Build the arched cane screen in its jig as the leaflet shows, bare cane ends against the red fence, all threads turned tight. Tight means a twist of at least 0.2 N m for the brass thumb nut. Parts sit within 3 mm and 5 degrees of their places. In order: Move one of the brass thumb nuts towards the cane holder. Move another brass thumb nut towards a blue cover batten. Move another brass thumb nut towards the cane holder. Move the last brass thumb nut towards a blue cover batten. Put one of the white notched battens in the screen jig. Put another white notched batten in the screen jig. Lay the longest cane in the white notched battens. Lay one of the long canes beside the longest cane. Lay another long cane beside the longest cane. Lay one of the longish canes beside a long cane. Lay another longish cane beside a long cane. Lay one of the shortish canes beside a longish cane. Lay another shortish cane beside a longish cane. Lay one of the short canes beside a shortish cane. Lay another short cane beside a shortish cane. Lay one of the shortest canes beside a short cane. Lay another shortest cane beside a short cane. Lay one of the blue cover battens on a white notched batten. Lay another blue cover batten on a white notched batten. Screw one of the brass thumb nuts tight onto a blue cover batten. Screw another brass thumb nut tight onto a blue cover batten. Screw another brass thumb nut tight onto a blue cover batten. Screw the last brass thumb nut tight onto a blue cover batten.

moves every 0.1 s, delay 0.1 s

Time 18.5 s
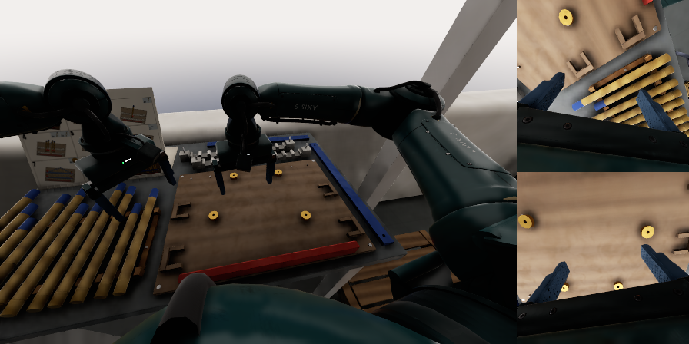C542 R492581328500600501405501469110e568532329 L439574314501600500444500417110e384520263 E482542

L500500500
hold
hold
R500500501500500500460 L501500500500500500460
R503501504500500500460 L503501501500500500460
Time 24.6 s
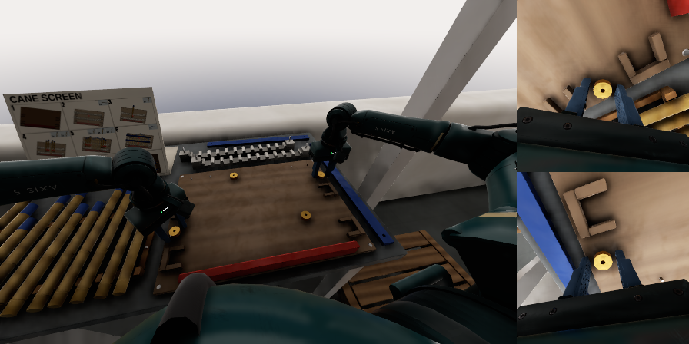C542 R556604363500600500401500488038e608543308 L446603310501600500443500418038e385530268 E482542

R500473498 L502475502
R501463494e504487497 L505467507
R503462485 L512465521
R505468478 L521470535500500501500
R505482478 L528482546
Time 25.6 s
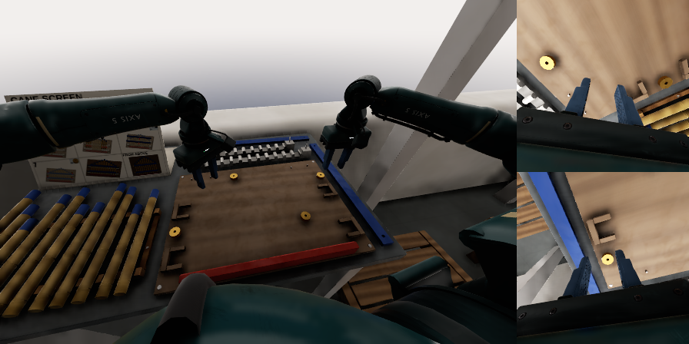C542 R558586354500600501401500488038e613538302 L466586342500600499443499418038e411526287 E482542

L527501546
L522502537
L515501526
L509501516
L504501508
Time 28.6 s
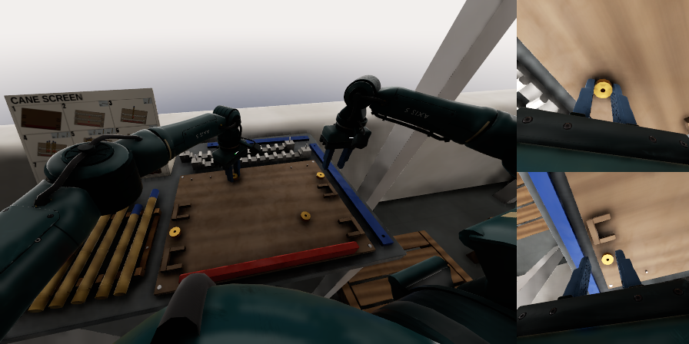C542 R558586354500600500401500489038e613538302 L479604362500600500443500418026e445541296 E482542

hold
R498500497 L500494500
R496500494 L499486499
R492500488 L492476496
R488501482499499500500 L482471491
R483502476 L465478483
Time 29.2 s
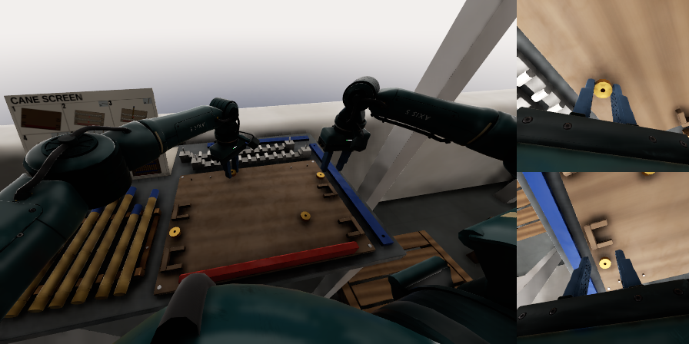C542 R554586349500600500401500488038e613538302 L475596361500600500443500418026e438536295 E482542

R479502470 L451491475e436482486
R475501465e497499503 L444499470e433486479
R474501463500500499500e495497506 L443501469e438492475
R475501465e493497508 L446504471
R477503468499500500500 L452511475
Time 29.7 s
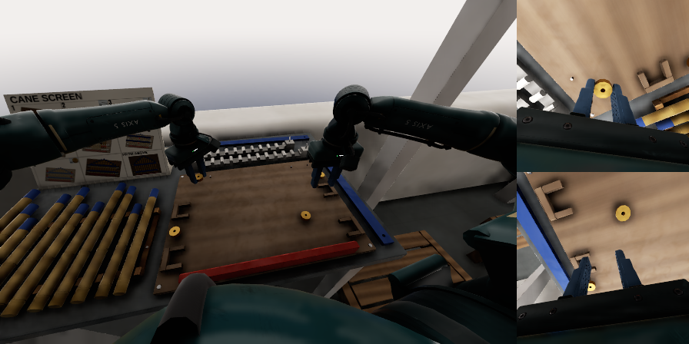C542 R542587332500600501401501488038e612537304 L448593346500600501443501418026e405529285 E482542

R481502474 L469519484
R485501479 L487525493
R491501486 L497522499
R494501491 L500515500500500500512
L500507500
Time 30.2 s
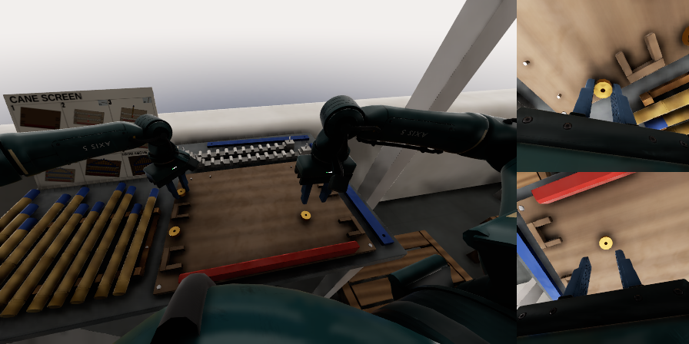C542 R535587322500600500401500488038e609537307 L440603342500600500443500418031e399534281 E482542

hold
hold
hold
hold
R500505500 L500494500
R499511500 L500486500
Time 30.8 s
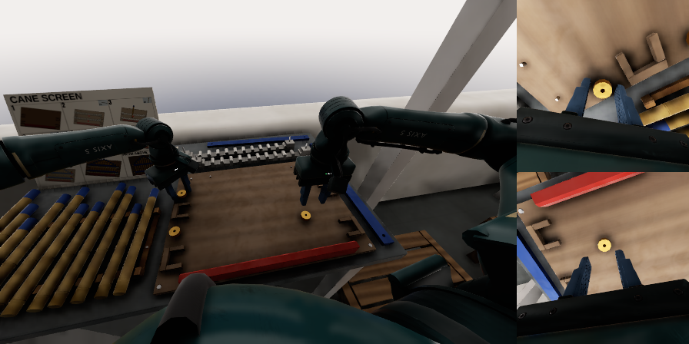C542 R534588322500600500401500488038e609538307 L440603342500600500443500418038e398534281 E482542

R499521501 L501473499
R498528502 L501463495
R499529501500501499500 L502461486
R499526500 L504467479
R499520500500500500500 L504480479
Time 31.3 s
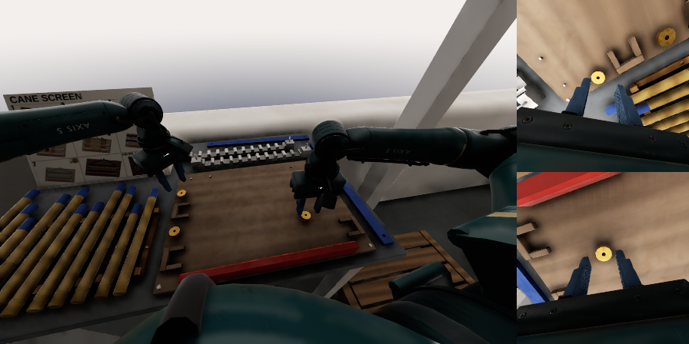C542 R534601322501600500401501488038e608542308 L441586337500600501443500418038e395525277 E482542

R499514500 L503492484
R500507500 L501499491
R500502500 L500500497
hold
R500500500500500500462
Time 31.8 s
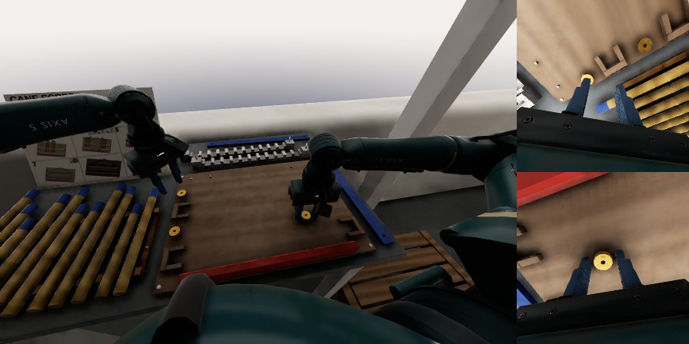C542 R534605322500600500401500488038e607544308 L442584332500600500443500418038e393524275 E482542

hold
R500500500
hold
hold
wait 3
R500494500
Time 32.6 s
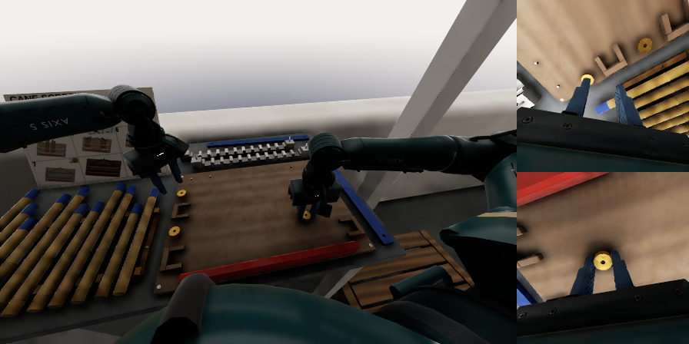C542 R534605322500600499401500488026e607544308 L442584332500600500443500418038e393524275 E482542

R501487501
R508477503
R517472505
R534479511
R549491517501500501500
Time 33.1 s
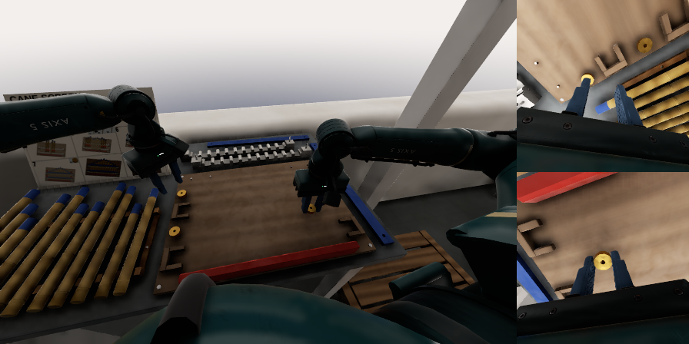C542 R539595324500600500401500488026e613540302 L442584332500600500443500418038e393524275 E482542

R554503519
R549510517
R531518511
R513523505
R503520502
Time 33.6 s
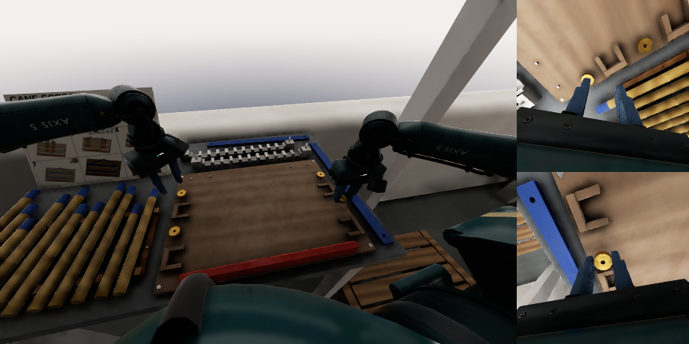C542 R561599331500600500401500488026e623540287 L442584332500600500443500418038e393524275 E482542

R500514500500500500512
R499507500
hold
hold
hold
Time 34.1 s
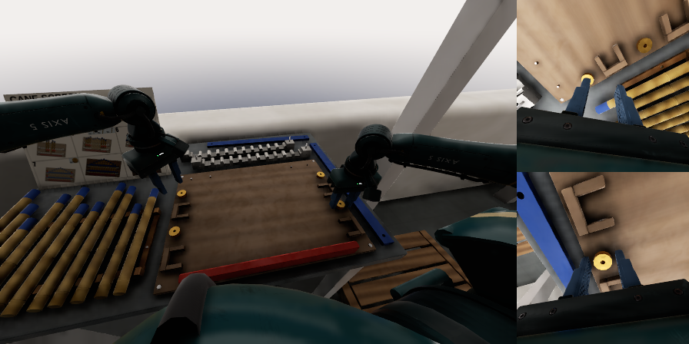C542 R562605331500600500401500488038e623541288 L442584332500600500443500418038e393524275 E482542

hold
R500495500 L500497500
R500489500500500500522 L500494500
R500480500 L500487500
R497473503500502500500 L499483498
R487469512500511500500 L495486488e493489490
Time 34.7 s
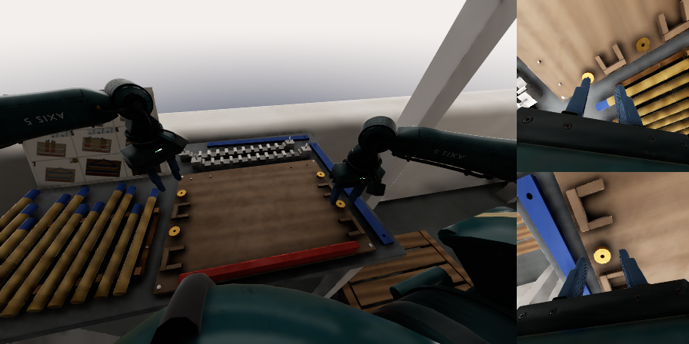C542 R561597332500600500401500489057e623540288 L441579332500600500443500418038e393522274 E482542

R476472522500522500500e482494532 L491492477e493493492
R466483530499535499500e473494542 L487496470e480495477
R461493535499546499500e467497545 L486497466
R459499537499552500500e463498542 L485497465
R459500538500553500500 L486497466
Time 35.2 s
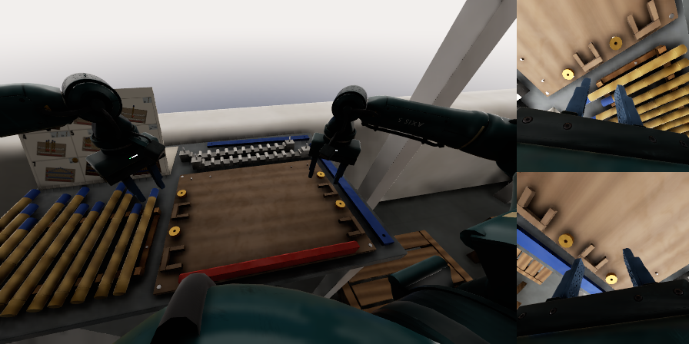C542 R544589348500600500416500554060e608538308 L435576317500600501443501418038e383519262 E482542

R459500538500553500500 L486497466
R458500538500553500500 L486496466
R459500538500553500500 L486497466
R459500539500553500500 L486497466
R458500539500552500500 L486497466
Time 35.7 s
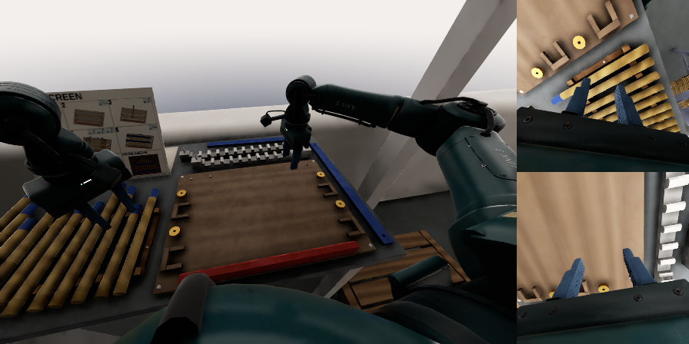C542 R522589368500600499496501600060e584538325 L428575299500600501443501418038e374521246 E482542

R458500538501552500500 L486497467
R459500538501553500500 L486497468
R462500537501553500500 L488497470
R467500532500553500500 L490497474
R473500526500551500500 L492498479
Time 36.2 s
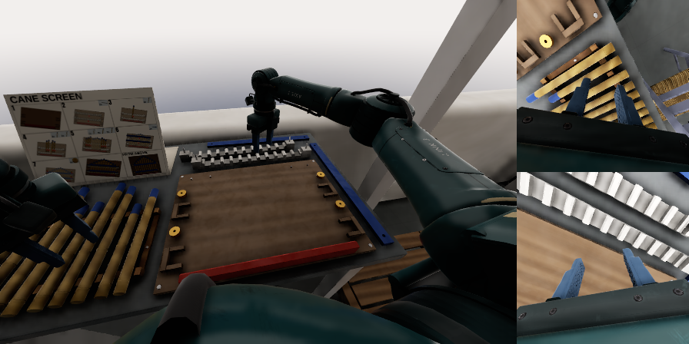C542 R501589386500600499580500560060e553537331 L421573283500600501443501418038e368525229 E482542

R482501518501542500500 L494499486
R490501511501531500500 L496499492
R496501506501517500500 L499499496
hold
R500501501
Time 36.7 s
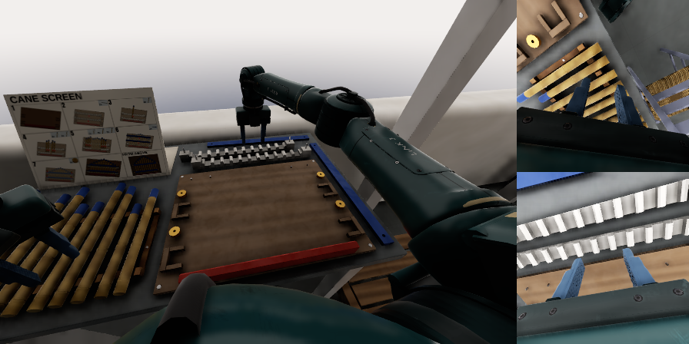C542 R496589391500600500598500517060e540536330 L419573278500600500443500418038e368526224 E482542

R501501501500500500500
hold
hold
R500506500
R500513500
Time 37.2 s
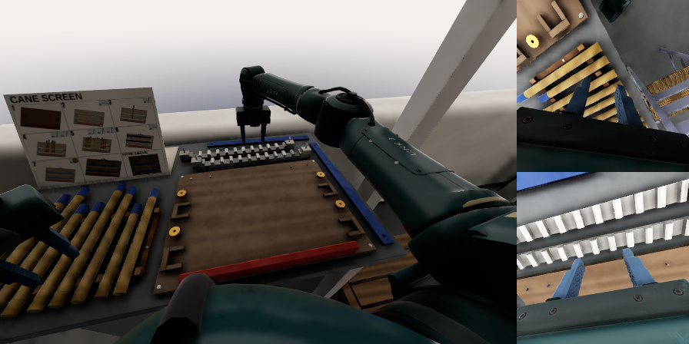C542 R496590391500600500598500517060e540537330 L419573278500600500443500418038e368526224 E482542

R501522500500500501500
R501527500
R500529499
R500525499
R500520500
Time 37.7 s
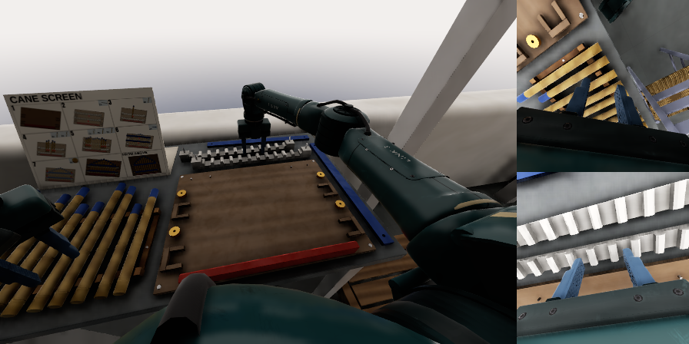C542 R496603391499600500598501518060e541543330 L419573278500600500443500418038e368526224 E482542

R500514501
R499508500
hold
hold
R500500500500500500460
R500500500500500500460
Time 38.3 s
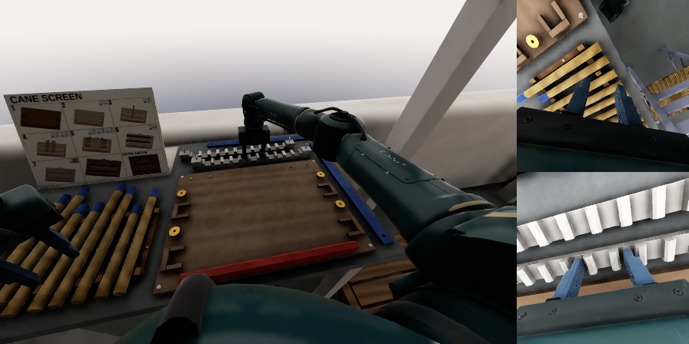C542 R496606391499600500598500518060e541545330 L419573278500600500443500418038e368526224 E482542

R500500500500500500460
R501500500500500500460
R501500500500500500490
R500500500500500500490
R500500500500500500490
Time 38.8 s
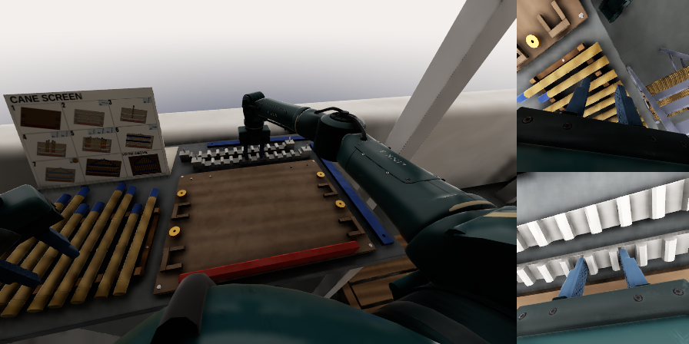C542 R496606391499600500598501518048e541545330 L419573278500600500443500418038e368526224 E482542

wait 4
R500494500
R500485499
R500470494
R502461486499500500500
R504469471498500499500 L500500500
R506484457496500499500
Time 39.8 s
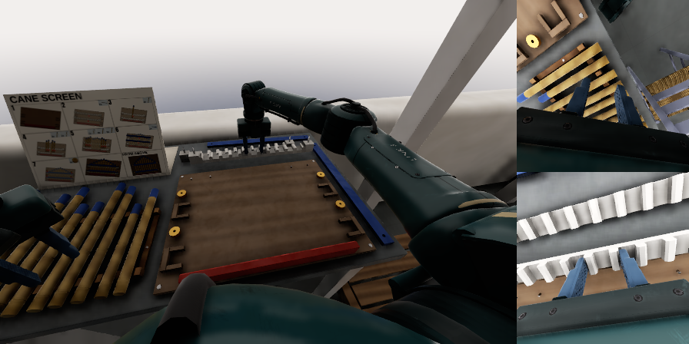C542 R497594387500600500598500517048e550539331 L419573278500600500443500418038e368526224 E482542

R508494448496500499500e542495498
R509497443496500499500 Le501497500
R509500440495500499500
R508500440495499499500
R508501441495499499500
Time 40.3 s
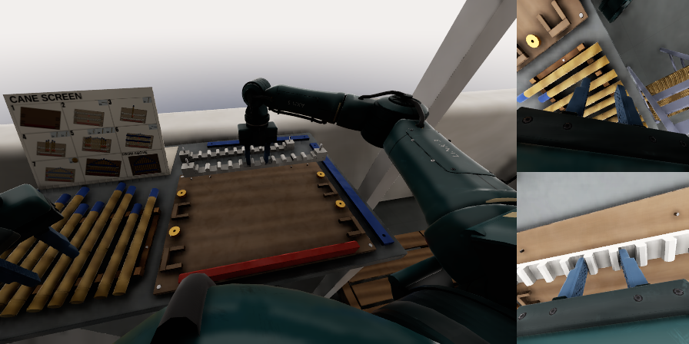C542 R500591359501600495599500517048e570538329 L419573278500600500443500418038e368525224 E482542

R508500440495500498500
R508500440495500498500
R508500440496500499500
R508500441496499499500
R508501441495499499500
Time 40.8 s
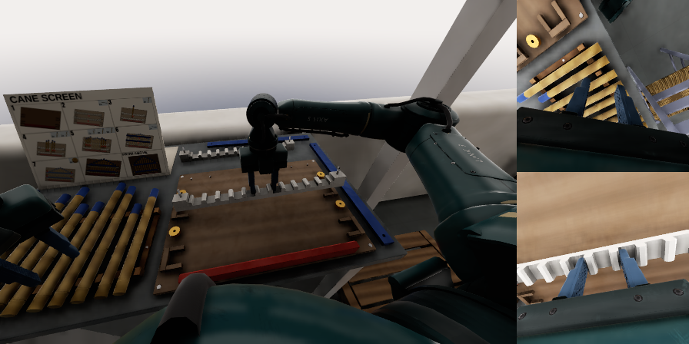C542 R504591328503599489599499517048e579539327 L419573278500600500443500418038e368525224 E482542

R507503445495500498500
R506506450
R504510465498500499500
R502513484
R500511497
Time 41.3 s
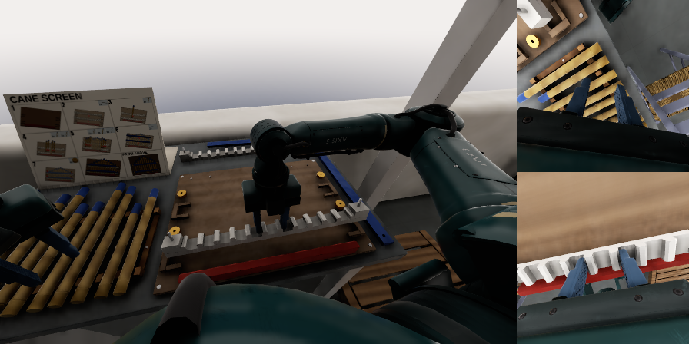C542 R507594304504599484598498518048e579542326 L419573278500600500443500418038e368525224 E482542

hold
hold
hold
R498504501500500502500
R496508501501499503500
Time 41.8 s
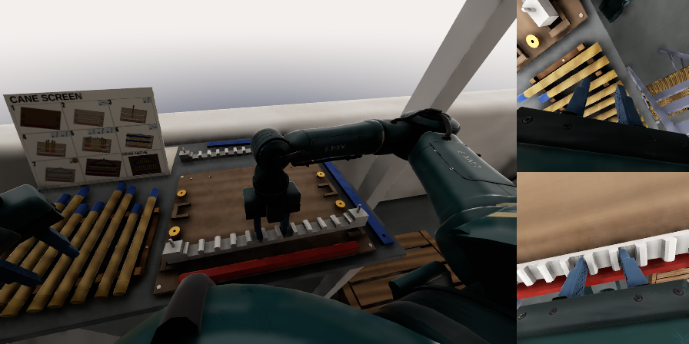C542 R507597304503599484598499518048e580543326 L419573278500600500443500418038e368525224 E482542

R497508500
R498505500
R498502500
R497501500500501501500
R498501500
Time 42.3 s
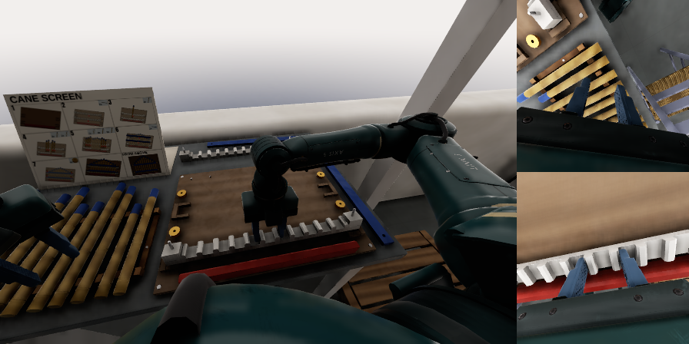C542 R506600304502599484598501518048e579545326 L419573278500600500443500418038e368525224 E482542

R499502500500500501500
R499501502
R499501503
R499502503503500501500
R500503501507500502500
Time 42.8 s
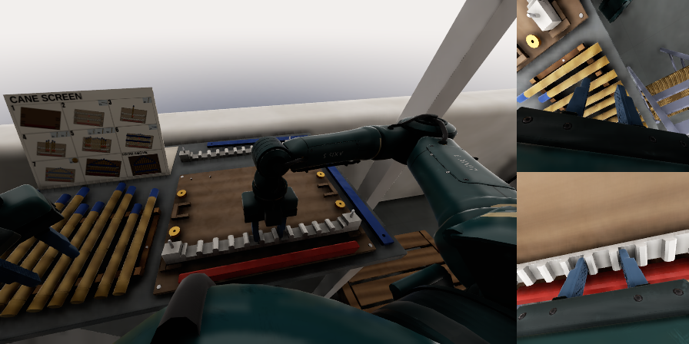C542 R506601305500599485598502518048e580545326 L419573278500600500443500418038e368525224 E482542

R500504500510500502500
R501504500510500502500
R501503500508500501500
R500502500506500501500
hold
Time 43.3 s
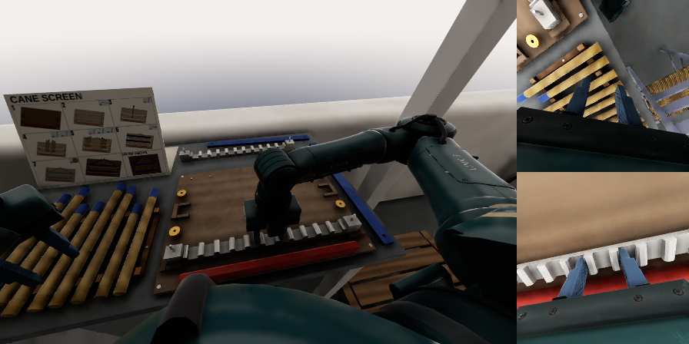C542 R506603304498600500598502518048e579545326 L419573278500600500443500418038e368525224 E482542

R500500500
hold
hold
R500501500500500501513
hold
hold
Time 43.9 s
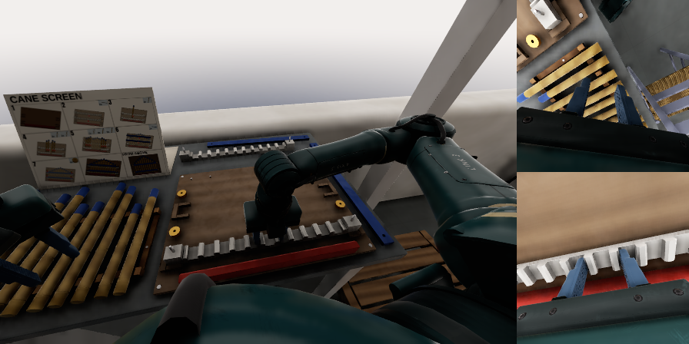C542 R506602305497600501598503518058e580545326 L419573278500600500443500418038e368525224 E482542

hold
R501498500
R501493500500499499500
R501482500e498487501
R501469499500500499500e499479502
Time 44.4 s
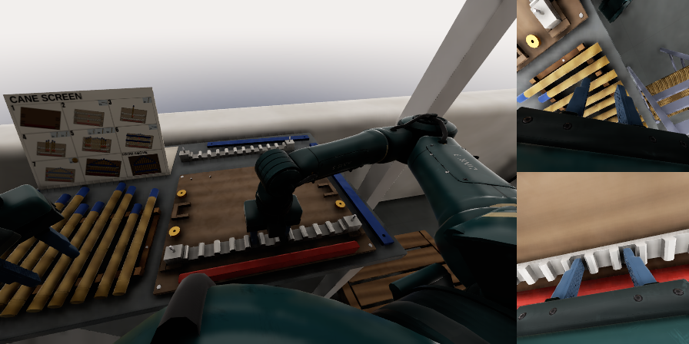C542 R506600304498600501598502519061e579543326 L419573278500600500443500418038e368525224 E482542

R501460499
R500458499499500499500
R500465500
R500476500499500499500
R501487500
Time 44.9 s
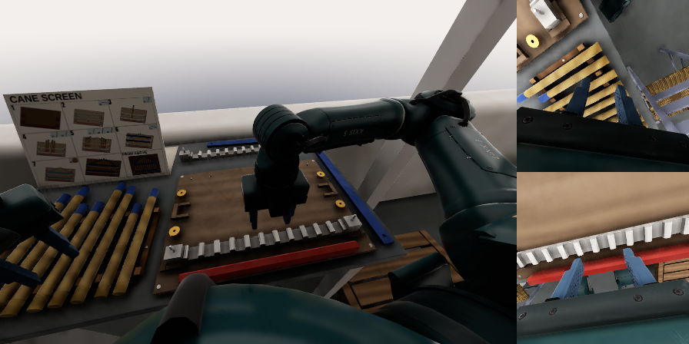C542 R506581304499600500598501518061e579533326 L419573278500600500443500418038e368525224 E482542

R500495500
hold
hold
B499500501
B499498510
B499496526
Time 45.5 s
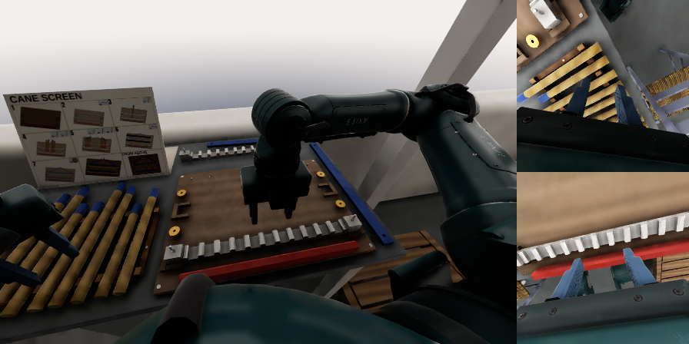C542 R506579304499600500598501518061e578532327 L419573278500600500443500418038e368525223 E482542

B500493544
B500491558
B499490564
B499491563
B499492555
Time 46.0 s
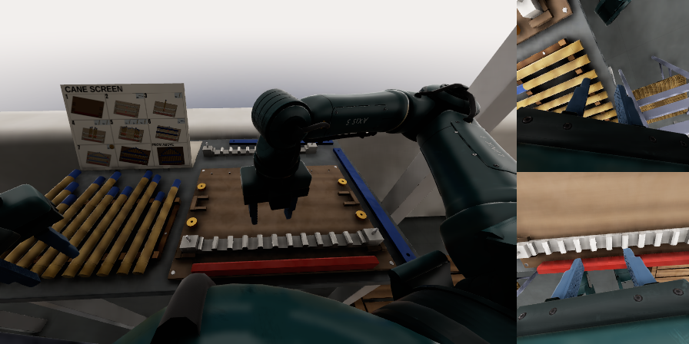C542 R506579304499600500598501518061e577532328 L419573278500600500443500418038e368525221 E482542

B499494541
B500496523
hold
hold
hold
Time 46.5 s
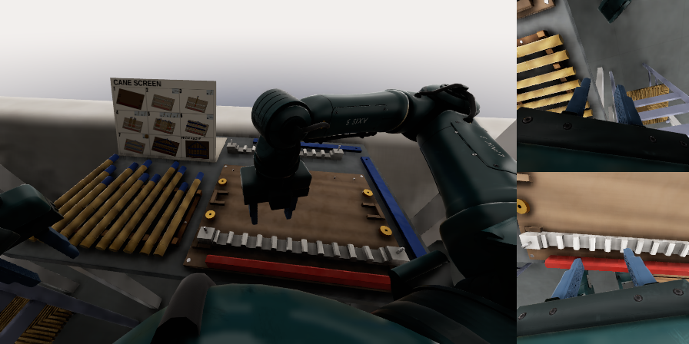C542 R506579304499600500598501518061e579532326 L419573278500600500443500418038e368525224 E482542

hold
hold
hold
R501500507500501500500
R503501515500502500500
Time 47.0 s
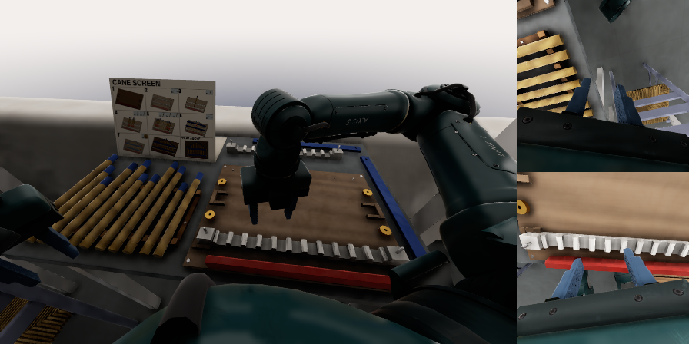C542 R506579305499600500598501518061e579532326 L419573278500600500443500418038e368525224 E482542

R506502529500503500500
R508503542500504500500
R511503555500505500500
R512504564500505501500
R513504567500505501500
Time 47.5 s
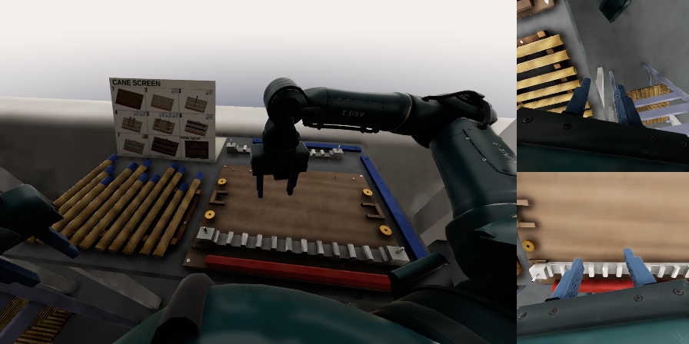C542 R511581329499600499599501510061e586535323 L419573278500600500443500418038e368525224 E482542

R513505567501505500500
R513504567501505500500e496500502
R513504568501505500500e489498505
R513504569502505500500e484499507
R513504568502505500500e478501509
